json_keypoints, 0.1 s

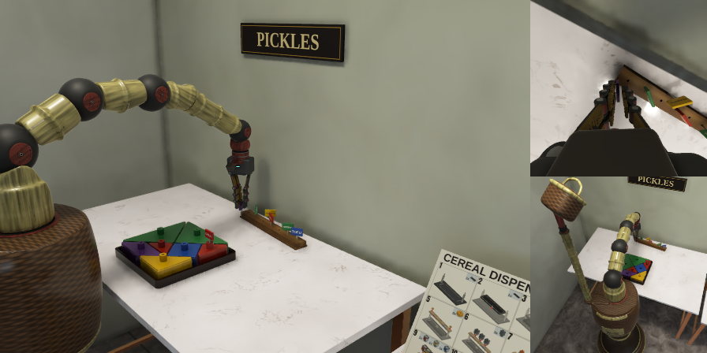R 836 -99 64, 0 1 -100, 21 -98 -1, 11. Base. Camera -617 -1189 757, 79 53 -31, 56 -83 -1
{"arm": {"points": [835.5, -99.9, 184.0, 832.8, -83.8, 64.1, 839.3, -114.4, 64.0]}, "base": [0.0, 0.0, 0.000]}

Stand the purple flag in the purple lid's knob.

{"arm": {"points": [835.4, -100.1, 184.2, 833.9, -89.5, 64.2, 838.1, -109.1, 64.1]}, "base": [0.0, 0.2, 0.000]}
